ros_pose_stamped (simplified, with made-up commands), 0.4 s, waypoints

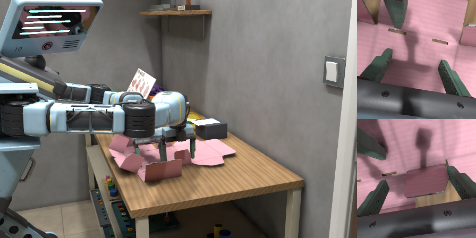R 600 -122 43, 2 0 -100, 100 -1 2, 101. L 507 -69 18, 0 -47 -89, -100 0 0, 80. Base. Camera 110 -1404 572, 34 90 -27, 93 -36 -2
right_pose: {position: {x: 0.5996, y: -0.1216, z: 0.0425}, orientation: {x: 0.710, y: 0.704, z: 0.005, w: 0.007}}
right_gripper: {position: 0.1011}
left_pose: {position: {x: 0.5073, y: -0.0686, z: 0.0180}, orientation: {x: 0.685, y: -0.688, z: 0.169, w: 0.170}}
left_gripper: {position: 0.0797}
base: {forward: 0.0000, left: 0.0000, turn_left: 0.000}

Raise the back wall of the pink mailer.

right_pose: {position: {x: 0.5783, y: -0.1216, z: 0.0618}, orientation: {x: 0.710, y: 0.704, z: 0.002, w: 0.004}}
right_gripper: {position: 0.1003}
left_pose: {position: {x: 0.5059, y: -0.0695, z: 0.0102}, orientation: {x: 0.685, y: -0.689, z: 0.166, w: 0.169}}
left_gripper: {position: 0.0802}
base: {forward: 0.0000, left: 0.0002, turn_left: 0.000}
